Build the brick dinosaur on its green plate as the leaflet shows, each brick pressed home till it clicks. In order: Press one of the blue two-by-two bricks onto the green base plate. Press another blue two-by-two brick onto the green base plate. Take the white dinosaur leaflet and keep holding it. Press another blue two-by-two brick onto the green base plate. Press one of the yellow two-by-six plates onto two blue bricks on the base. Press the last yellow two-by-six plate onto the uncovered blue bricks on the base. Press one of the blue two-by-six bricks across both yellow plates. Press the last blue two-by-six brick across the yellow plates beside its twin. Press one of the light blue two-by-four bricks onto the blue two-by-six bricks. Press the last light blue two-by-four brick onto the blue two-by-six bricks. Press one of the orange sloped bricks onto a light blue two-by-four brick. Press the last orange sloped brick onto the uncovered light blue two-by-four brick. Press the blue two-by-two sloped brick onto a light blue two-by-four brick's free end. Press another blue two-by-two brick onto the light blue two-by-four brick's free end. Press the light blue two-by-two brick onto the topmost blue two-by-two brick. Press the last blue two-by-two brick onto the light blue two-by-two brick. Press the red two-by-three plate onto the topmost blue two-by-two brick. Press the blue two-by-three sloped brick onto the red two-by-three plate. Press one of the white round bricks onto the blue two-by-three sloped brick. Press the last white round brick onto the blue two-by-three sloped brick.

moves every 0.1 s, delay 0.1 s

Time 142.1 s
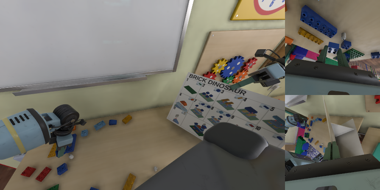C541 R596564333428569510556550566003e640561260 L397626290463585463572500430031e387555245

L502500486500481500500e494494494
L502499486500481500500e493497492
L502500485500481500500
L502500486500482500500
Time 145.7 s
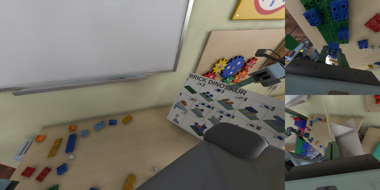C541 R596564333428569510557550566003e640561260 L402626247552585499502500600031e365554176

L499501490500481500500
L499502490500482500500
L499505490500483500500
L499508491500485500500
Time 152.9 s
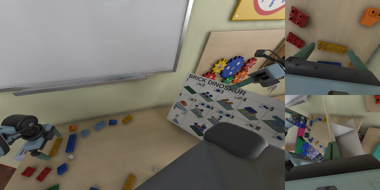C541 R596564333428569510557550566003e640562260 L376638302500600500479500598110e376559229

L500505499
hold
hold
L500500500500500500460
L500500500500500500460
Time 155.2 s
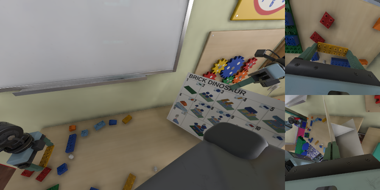C541 R596564333428569510557550566003e640561260 L382629285500600501472499596095e368553213

L517499453499494500500
L517500452499494499500
L517500453500494499500e496495461
L516500457500495500500
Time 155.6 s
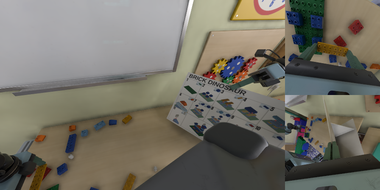C541 R596564333428569510556550566003e640561260 L390629265500600500464500593095e365553196

L514501462499496500500
L510504472499497500500
L506505482500498500500
L503503491
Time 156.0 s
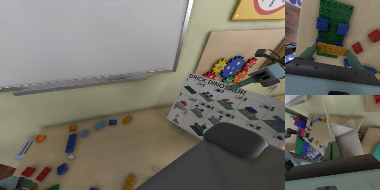C541 R596564333428569510556550566003e640561260 L396630249500600500458500591095e364552183

hold
hold
hold
hold
hold
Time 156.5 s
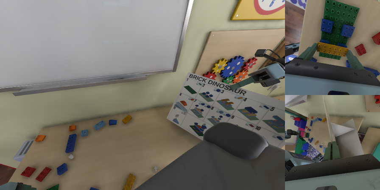C541 R596564333428569510557550566003e640561260 L396630247500600500457500590095e364552181

hold
L500503501499499500500
L500505501
L500505501
L500504500
L500504500
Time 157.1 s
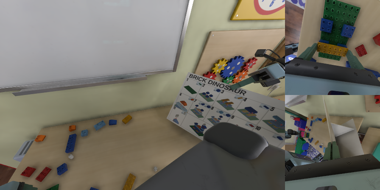C541 R596564333428569510557550566003e640561260 L396632247500600499457501590095e364553182

L500503500
L500503500
L500503500
hold
hold
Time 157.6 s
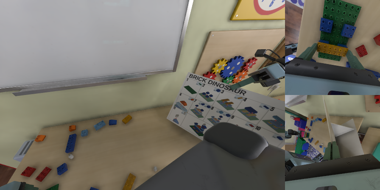C541 R596564333428569510556550566003e640561260 L396633247500600500457500590095e364553182

hold
L500507500
L500512500
L500514500
L500514500
hold
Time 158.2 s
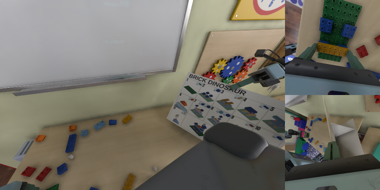C541 R596564333428569510556550566003e639562260 L396634248499600500457500590095e364554183

hold
L500507500
L500501500
L500500500
hold
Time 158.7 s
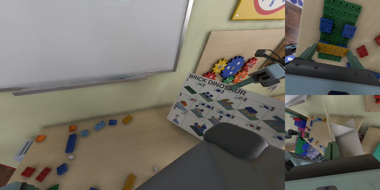C541 R596564333428569510557550566003e640561259 L396634247499600499456500590095e365554182

hold
L500500500500500499513
hold
hold
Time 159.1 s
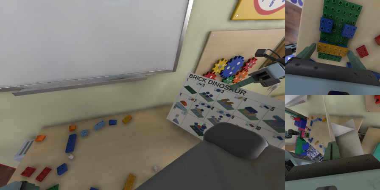C541 R596564333428569510556550566003e640561260 L396634247500600499457500590108e364554182

hold
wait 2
L503491500500502500500
L506483500500505500500
L511484502501510500500
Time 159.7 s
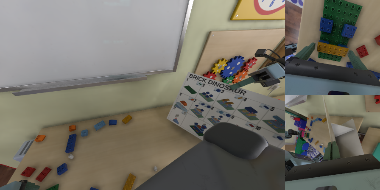C541 R596564333428569510557550566003e640561260 L397632247500600499457501591108e365553182

L516490503500514500460e499495511
L520495503500516500460
L521498503500518500460
L522500503500518500465
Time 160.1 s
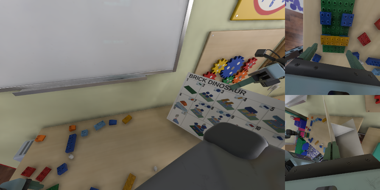C541 R596564333428569510557550566003e640561260 L403627248500600500475500597087e364551186

L522500504500518500500
L522501504500518500500
L522501503500518500500
L522500503500518499500
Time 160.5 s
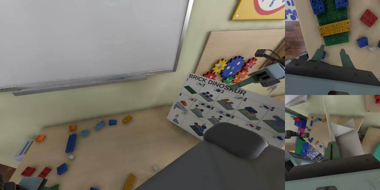C541 R596564333428569510557550566003e640561260 L413627250500600500502500600052e364553194

L522500503500518499500e503499522
L522501503500518500500
L521501504500519500500
L521501504500519500500
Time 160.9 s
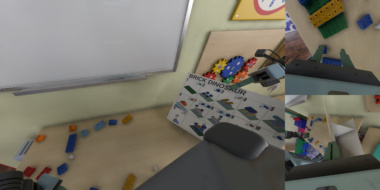C541 R596564333428569510557550566003e640561260 L422628252500600500529500596052e366553204

L522500503501518500500
L522500503501518499500
L522500503500518499500e508500524
L522501503500518500500e509499526
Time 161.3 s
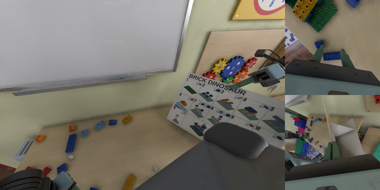C541 R596564333428569510557550566003e640561260 L432628253500600500555500584052e368555213

L522501504500518500500
L521500504500518500500
L521500503500518500500
L522501503500518499500
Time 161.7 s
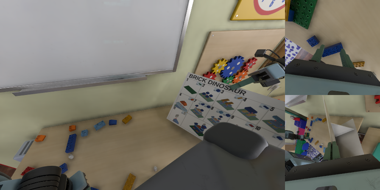C541 R596564333428569510557550566003e640561260 L441628255500600500575500566052e373555224

L522501504500518499500
L522501504500518500500e515499525
L522500504500518500500e516498524
L522500503500518500500e516498523
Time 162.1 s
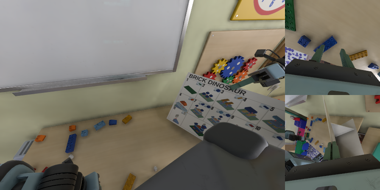C541 R596564333428569510557550566003e640561260 L451628256500600500590500543052e379556235

L521501503500518499500
L521501503500518499500
L521500504501518500500
L522501504501518500500
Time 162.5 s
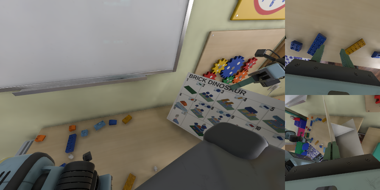C541 R596564333428569510557550566003e640561260 L460629258500600500599500517052e387556244

L522501504500518500500
L522500503500518500500
L521500503500518499500
L521501504500518499500e520497515
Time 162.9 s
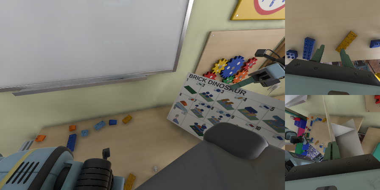C541 R596564333428569510557550566003e640561260 L470629259500600500599500489052e395556252

L521501504500517500500
L518500503500515500500
L514500502500512499500
L509500501500508499500
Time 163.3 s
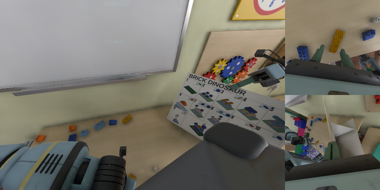C541 R596564333428569510556550566003e640561260 L478629261500600500594500465052e404556258

L505500501500504500500
L503500500500502500500
L501500500
hold
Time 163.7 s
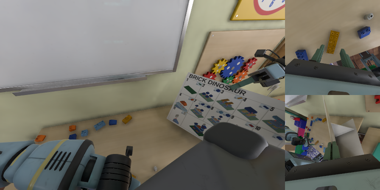C541 R596564333428569510557550566003e640561260 L481629261500600499590500457052e407556260

hold
hold
L500508502501499500500
L500516504
L500521502500499500500
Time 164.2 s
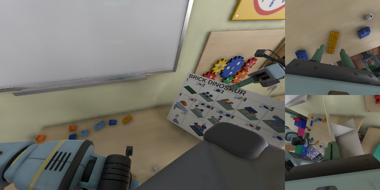C541 R596564333428569510557550566003e640561260 L481631262500600500590500457052e407557260

L500520501
L499516500
L500511500
L500505500
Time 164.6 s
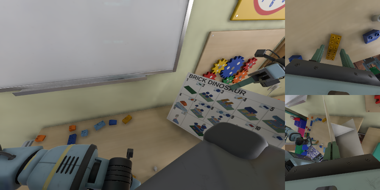C541 R596564333428569510557550566003e640561260 L481639262500600500591500458052e407562259

hold
hold
L500500500500500500460
L500500500500500500460
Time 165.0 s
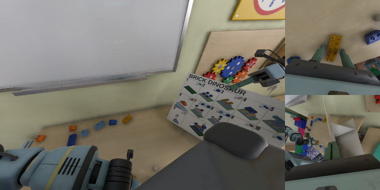C541 R596564333428569510556550566003e640561260 L481640263500600500591500458052e408563259

L500500500500500500460
L500500499500500500469
hold
hold
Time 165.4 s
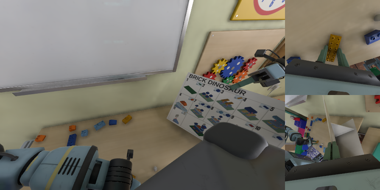C541 R596564333428569510557550566003e640561260 L481640262500600500591500458031e408563259

hold
L495491499500499500500e495491500
L487482498500497500500e487484496
L473479495500493500500e473482486
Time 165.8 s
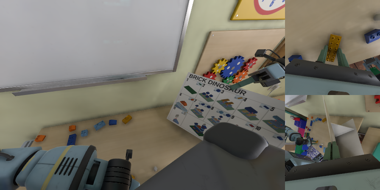C541 R596564333428569510557550566003e640561259 L480637262500600500591500459031e407561259

L461482491500490500500e463483476
L454487489499488500500
L451491489499488500500
L451494489500488501500
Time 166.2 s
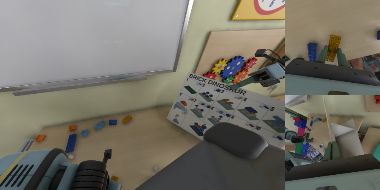C541 R596564333428569510556550566003e640561260 L465631259501600500596500471031e392554250

L450496489500487501500e463488454
L450497489500487500500
L450497489500487500500
L450498489500487501500
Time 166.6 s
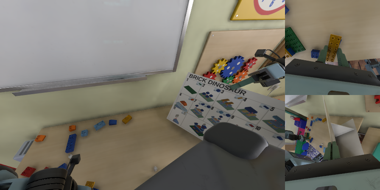C541 R596564333428569510556550566003e640561260 L441629254501600500600499492031e375550229

L450498489499487501500e480491445
L450498489499488500500e485491444
L450498489500488500500e489493443
L450498489500487501500
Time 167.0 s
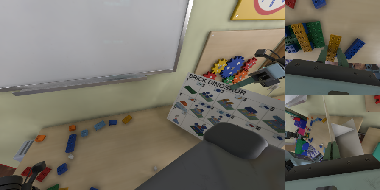C541 R596564333428569510556550566003e640562260 L419628249501600500599499511031e365547204

L450499489500487501500
L450500490500487501500
L451500490500488500500
L454501490500488500500
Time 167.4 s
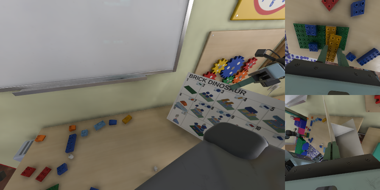C541 R596564333428569510556550566003e640561260 L398627244500600500595500530031e364546182

L459503491500489501500
L472507493500493501500
L484509497500496501500
L493506499
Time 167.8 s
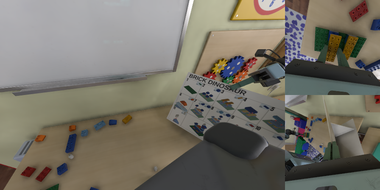C541 R596564333428569510557550566003e640561260 L383629240500600500590500543031e366547170

hold
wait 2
L500501500
hold
hold
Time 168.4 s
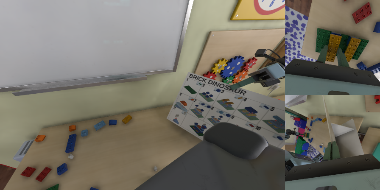C541 R596564333428569510557550566003e640561260 L382630240500600500590500544031e366548170

hold
L500501501500500499500
L501503502
L501505501
L500505500
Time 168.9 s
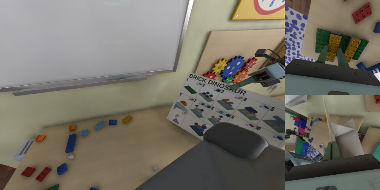C541 R596564333428569510557550566003e640561260 L382631241501600500590500544031e366548171

L500504500
L500504500
L500503500
L500504500
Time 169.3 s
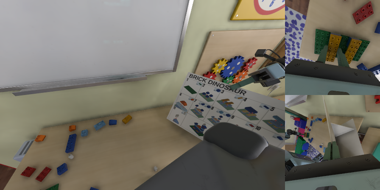C541 R596564333428569510557550566003e640561260 L382632241500600500590500544031e366548172

hold
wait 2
L500508500e499498505
L500512500
L500514500
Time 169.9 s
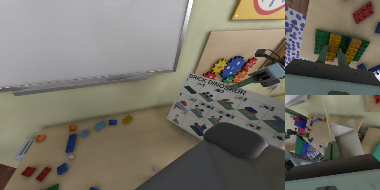C541 R596564333428569510556550566003e640561260 L382633241500600500590500544031e365548172

L500514500500501499500
L500514500
L500512499
L500505499
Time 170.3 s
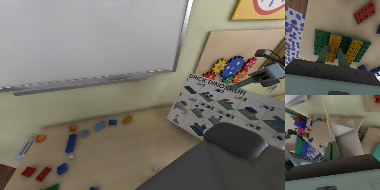C541 R596564333428569510556550566003e639561260 L382634241500600500590500544031e365548173

L500499499
L500497499
hold
hold
